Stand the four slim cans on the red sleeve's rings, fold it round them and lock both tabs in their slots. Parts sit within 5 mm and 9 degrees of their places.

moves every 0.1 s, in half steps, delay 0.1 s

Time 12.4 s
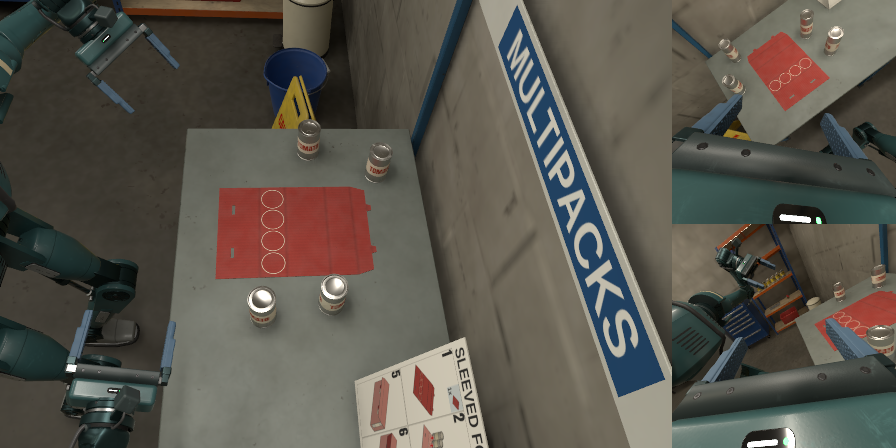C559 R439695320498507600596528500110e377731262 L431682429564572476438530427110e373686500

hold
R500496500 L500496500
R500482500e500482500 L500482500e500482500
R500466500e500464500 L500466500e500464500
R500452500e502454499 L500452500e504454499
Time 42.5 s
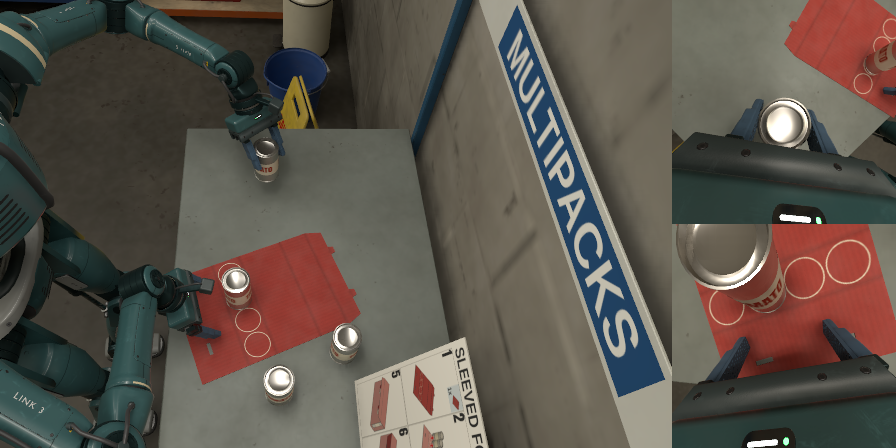C559 R457763352543589514532500405102e442695271 L484733429534587464427500432056e398682483

R463512547501522504500
R467514543501520504500
R471514538501518504500
R476514531501514504500e503512546
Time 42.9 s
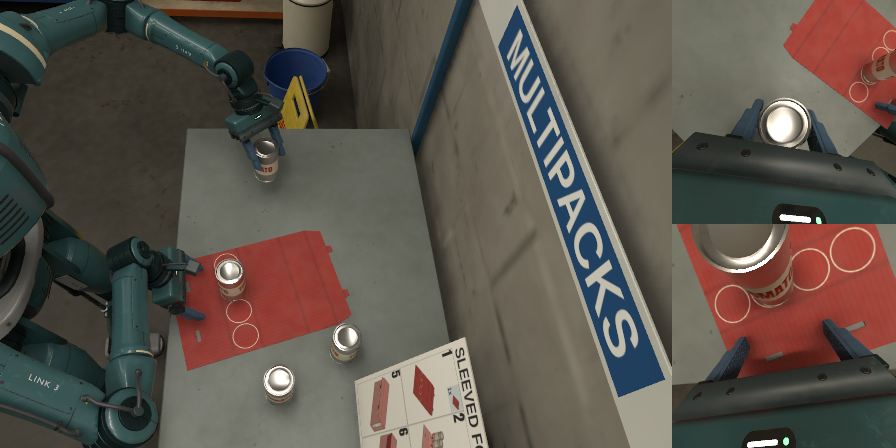C559 R450763361545589507517500401103e441703284 L484733429534587464427500432056e398682483

R482514522501510504500e510498535
R485514514e508494524
Re504498512
hold
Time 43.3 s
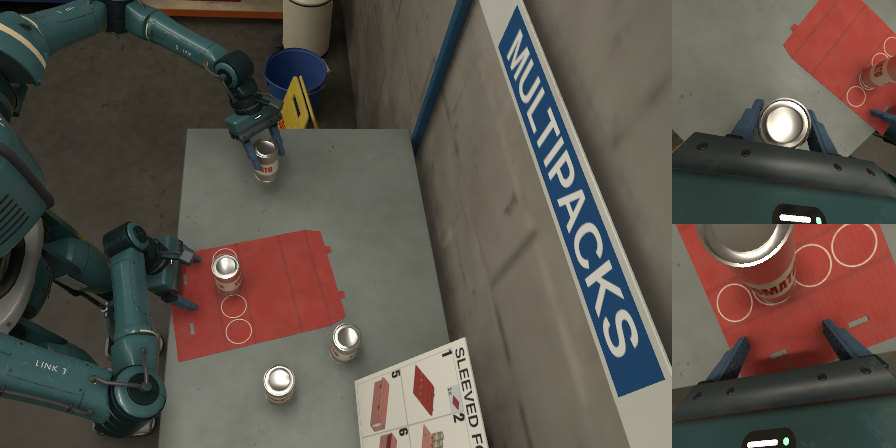C559 R447763365545589504509500400102e443703291 L484733429534587464427500432056e398682483

R492512503501500504500
hold
hold
R492512506501504504500
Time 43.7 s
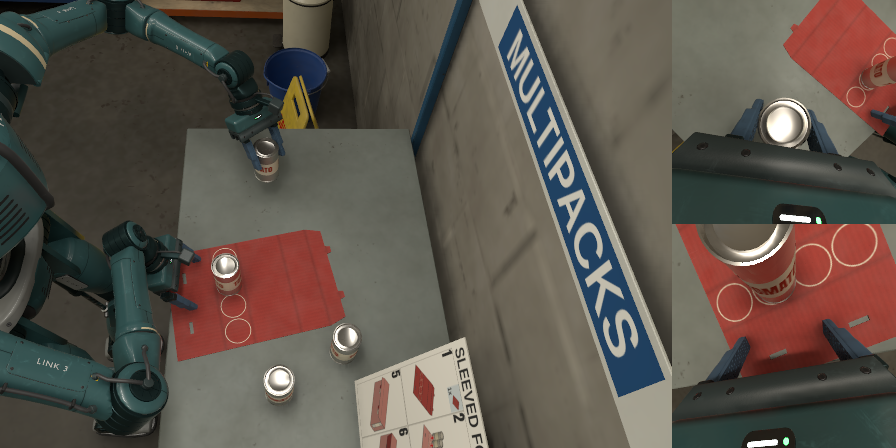C559 R447763365545589503509499400102e443703292 L485733429534587464427500432056e398682483

R492512509501506504500e502500516
R490514513501512504500e505498526
R488514517501516502500e503500533
R486514521501520502500e502500542
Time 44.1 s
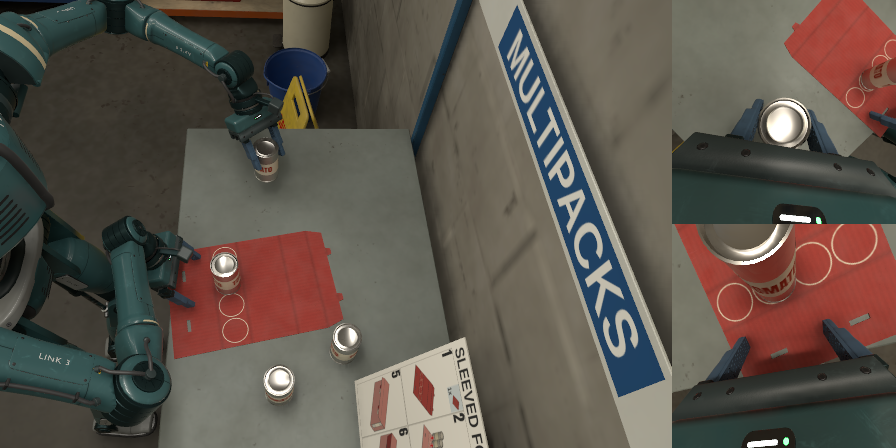C559 R446763367545589501503500400102e444702295 L484733429534587464427500432056e398682483

R484514522501524504500e503498546
R487514523501524504500e500500543
R487514520501520504500e497502535
R491514515501514504500e498500527
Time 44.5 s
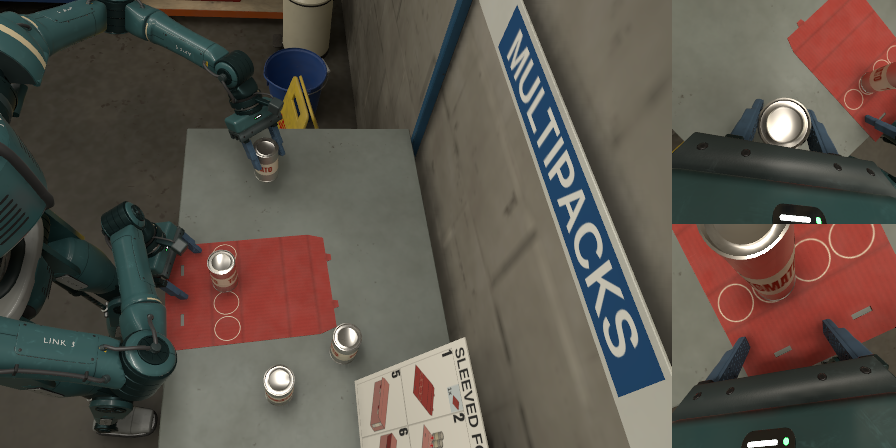C559 R444763371545589494488500401102e445701304 L484733429534587464427500432056e398682483

R493514511502510503503e501498517
R495514506502506503503e500500510
hold
hold
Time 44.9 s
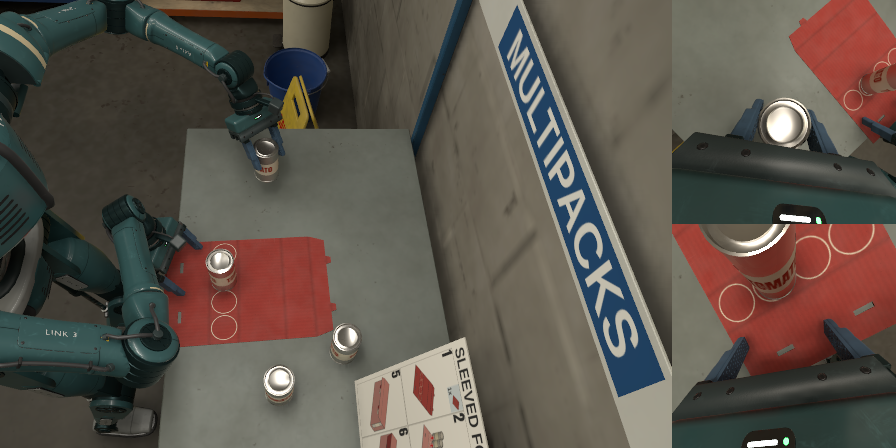C559 R443763373544589492483500402105e445700308 L484733429534587464427500432056e398682483

hold
hold
R497490500e510484503
R498468494502500503496e524458502 L499496498
R504460459502492499500e538434471 L493472488500508500500
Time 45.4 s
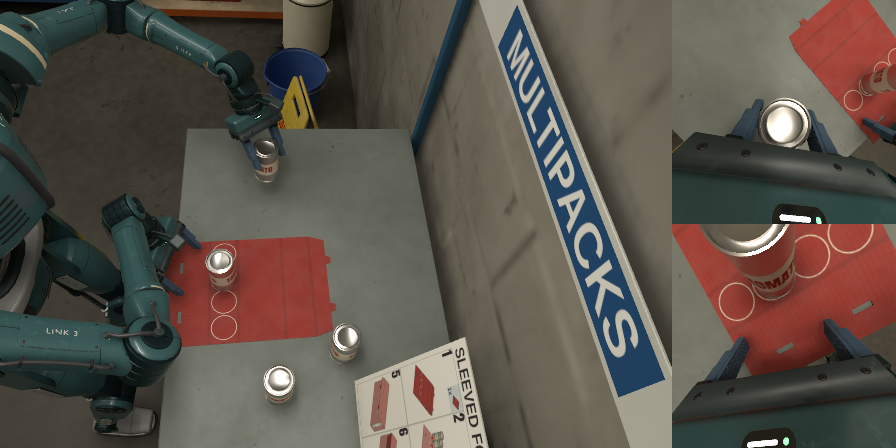C559 R442762373543590492483500402105e446699309 L485733429534587464427500432056e398682483

R505468418502482499495e535434427 L484454472500514500500
R510474396500476500500e525440395 L470476445500518500500
R518472395499476498500e511444383 L456516420500518500500
R535472405500474497500e498436380 L450538410500518500500
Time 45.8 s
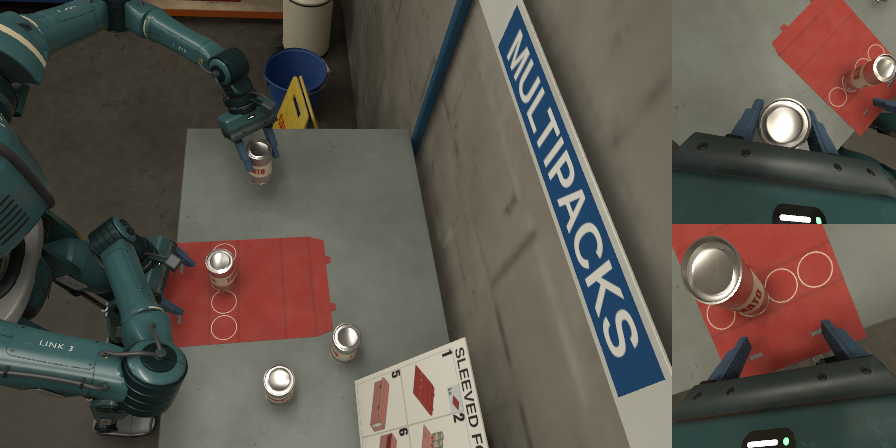C559 R444754356545589499496501400098e453686296 L480728421531587460420501439056e399681483

R551472412500472497497e487428379 L450540410498518501500
R562472419500472497500e475426383 L450540410498518501500
R569472426500472497500e463428390 L450540410500518500500
R575470430500474497500e454430401 L450540410500518500500
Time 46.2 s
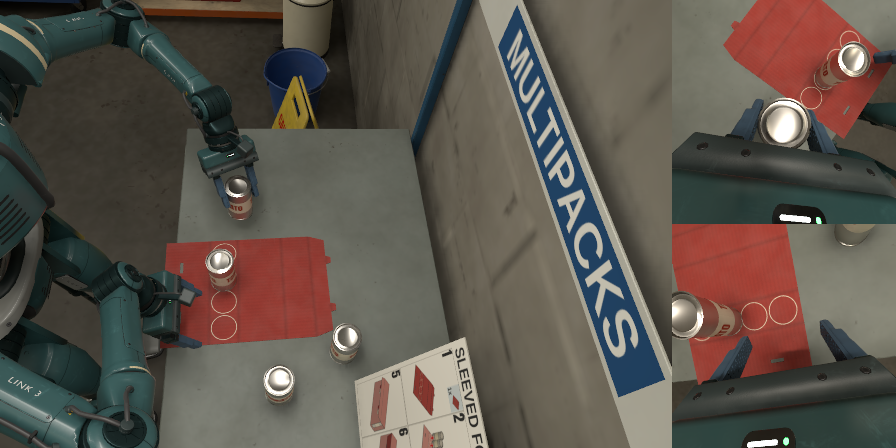C559 R456748338546588509517501401095e451671270 L470737401525587457413500450056e402687479

R579470432500476497497e446442410 L454536417500516500500
R581472432500476497500e437464415 L471522446500510500500
R579474432500474497500e435476426
R578472434500474497500e441484440 L500500500498502501500
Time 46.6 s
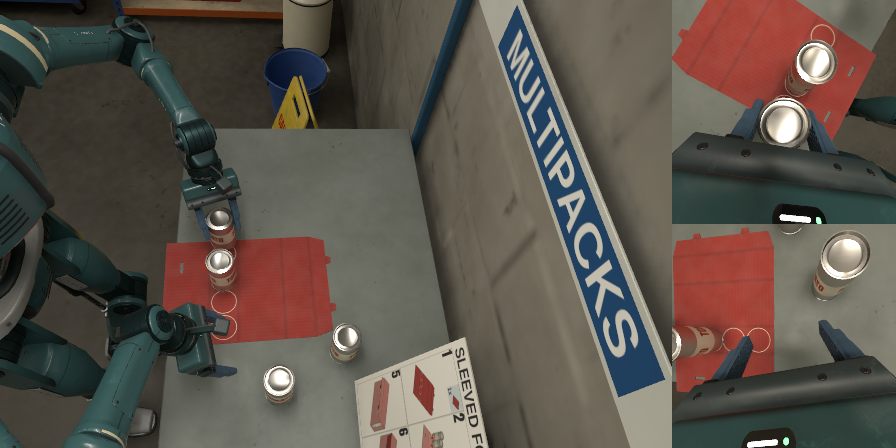C559 R471743325545588516532501405092e439659250 L462743387521587455409501459056e406695473

R580470433500474497500e450484455 L500498503e500498500
R577472433500474497500
R574472435499476496497
R545482460500484497500
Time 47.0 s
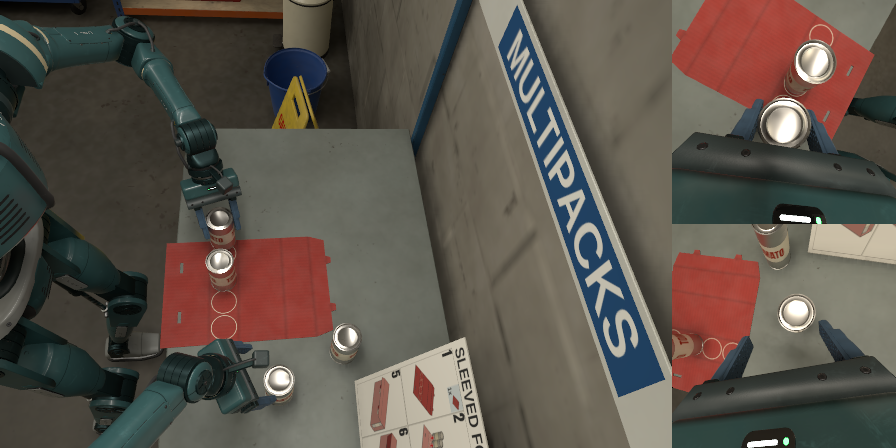C559 R489736309542587526551501414092e428655240 L462743387520586454409500460056e406695473

R517494487
hold
hold
hold
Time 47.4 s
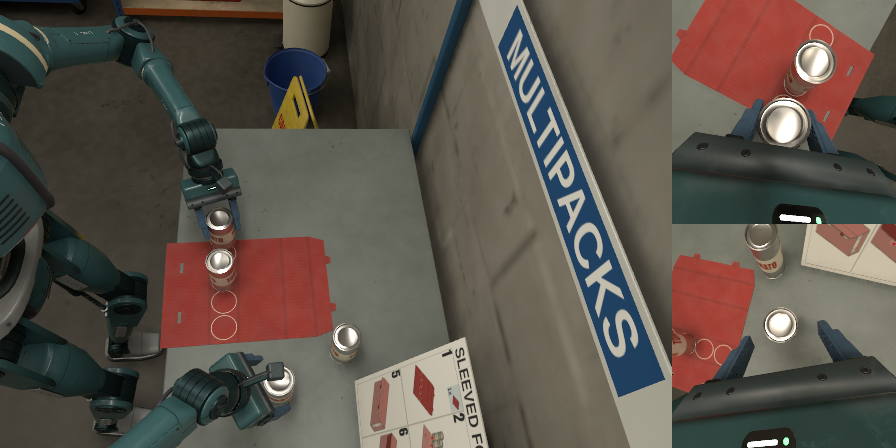C559 R494735306541586528556501417089e427653239 L462743387520586454409500460056e406695473

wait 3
R498500501
hold
R501500502
hold
hold
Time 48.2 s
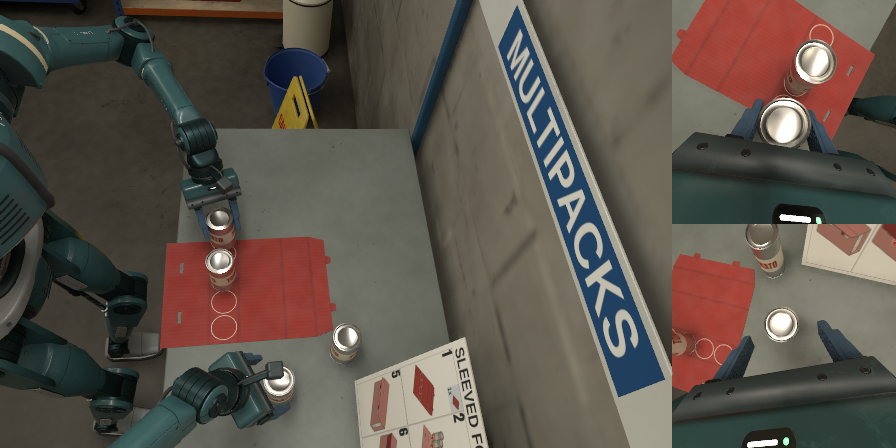C559 R493735306541587528556500417089e427653239 L462743387520586454409500459056e406695473

L500512480
R501504502 L502522463
R509526511 L503522468
R517552519500500500484 L502514483
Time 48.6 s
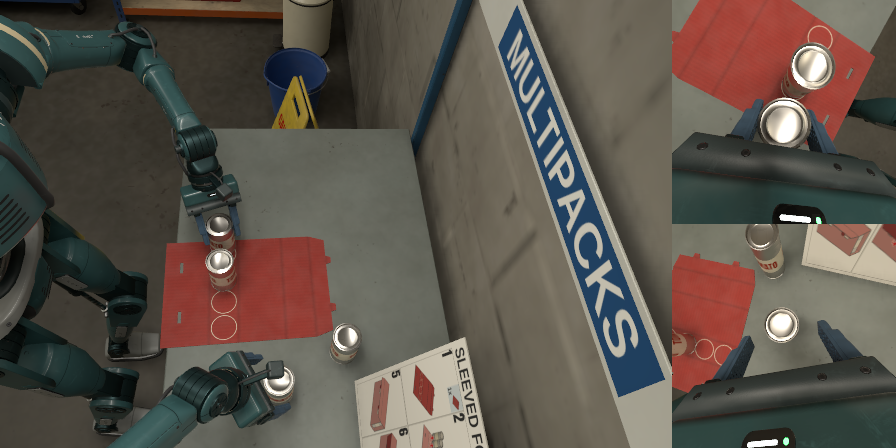C559 R493735306541587528556500417089e427654239 L462745385520586454409500460056e408697470

R523562523 L501510494
R526556520 L500506500
R520540513 L500504500
R511524507 L500504500
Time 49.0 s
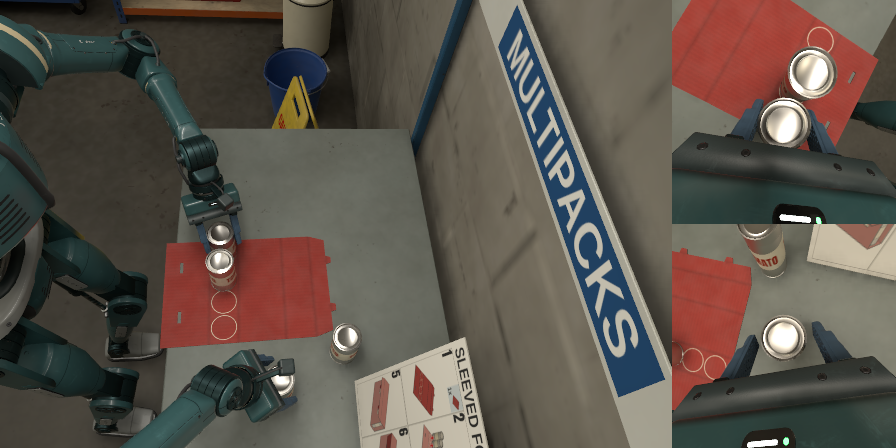C559 R497745310541587528556501417075e435659245 L463748381520586454409500459056e409699469

R505510504
hold
R500500500
R499500498500500500471 L497502500500500500522
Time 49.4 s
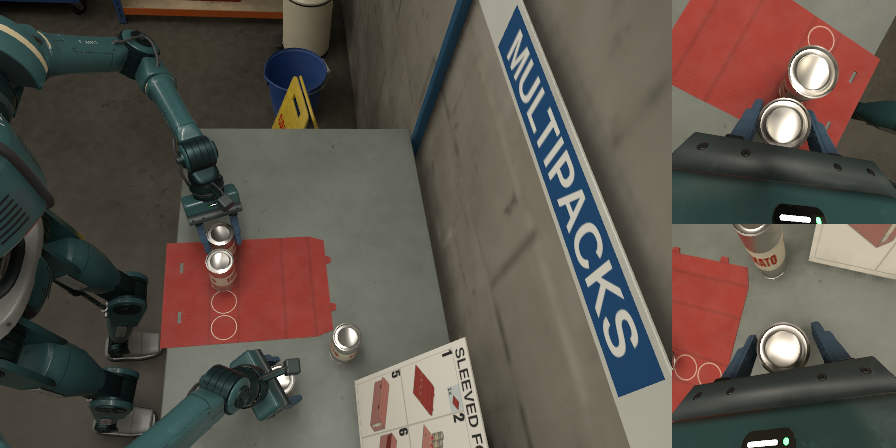C559 R500750312541587528556500417073e437661247 L463749381520587454409500459056e409699468

hold
R500500500 L500502500
hold
hold
